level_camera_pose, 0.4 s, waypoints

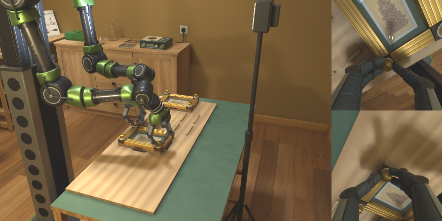R -40 683 1142, -6 100 -2, -94 -7 -33, 16, tips 0 -19 145, 12 13 146, -12 15 146. L -152 684 1327, 6 100 2, -89 6 -45, 16, tips 0 20 145, 12 -12 146, -12 -13 146. Camera 1572, -1 43 90, 100 1 0
R490671535494600498406493467016t500500500i500500500m500500500 L462671582506600502411506455016t500500500i500500500m500500500

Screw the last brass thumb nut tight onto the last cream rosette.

R490671536498600494477494403016t500499500i500501500 L462671582501600505488506401015t500501500i500501500m500501500
